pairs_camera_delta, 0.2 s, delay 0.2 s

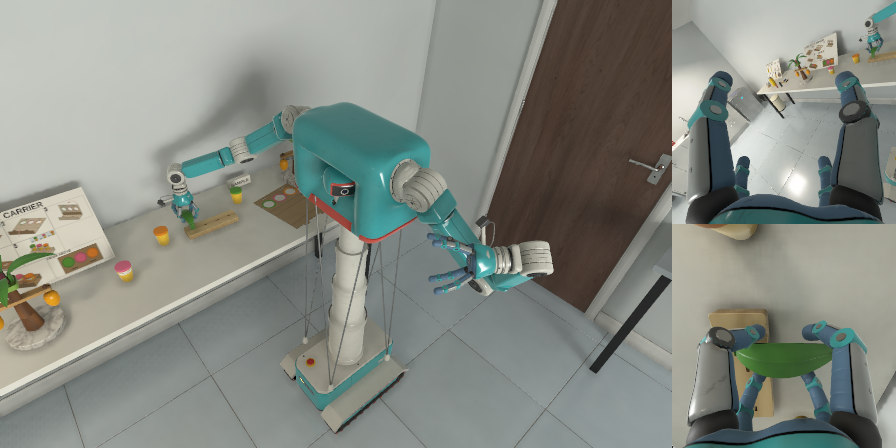R -651 -38 1757, -3 77 64, 14 -63 76, 56, tips 0 -35 123, 34 0 123, 0 34 123, -34 0 123. L 224 87 911, -99 4 13, 4 -78 62, 126, tips 0 73 123, 73 0 123, 0 -73 123, -73 0 123. Base. Camera 1163, 2 -77 -64

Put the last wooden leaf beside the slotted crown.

R: position x=-1 y=+15 z=+12 rotation rx=+0.0 ry=-0.1 rz=+0.1 grip=-14 thumb thumb_x=+0 thumb_y=+7 thumb_z=+0 index index_x=-8 index_y=+0 index_z=+0 middle middle_x=+0 middle_y=-8 middle_z=+0 ring ring_x=+8 ring_y=+0 ring_z=+0 | L: position x=+0 y=+0 z=+0 | base forward=+0 left=+0 turn_left=+0.0
